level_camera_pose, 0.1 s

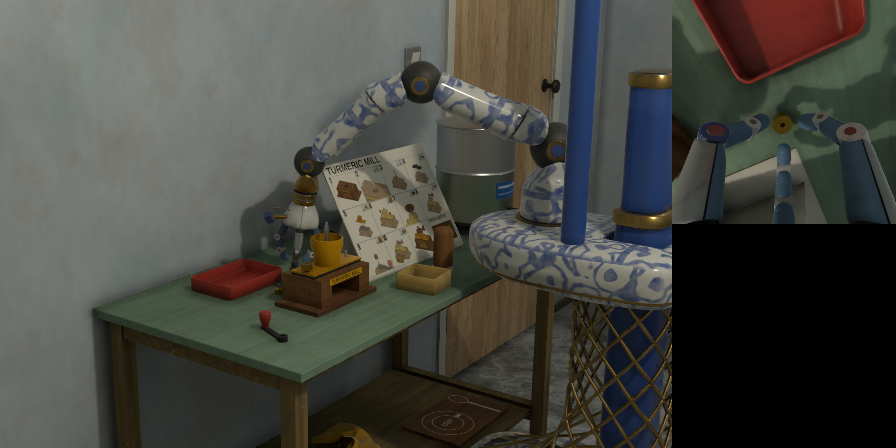R -100 710 2316, -15 98 10, 0 -10 99, 39, tips 0 -27 147, 24 14 146, -23 13 147. Base. Camera 750, 0 26 97, 100 0 0
R475678829485598510500490599039t500500500i500500500m500500500 B500500500

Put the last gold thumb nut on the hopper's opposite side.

R475682829t500500499
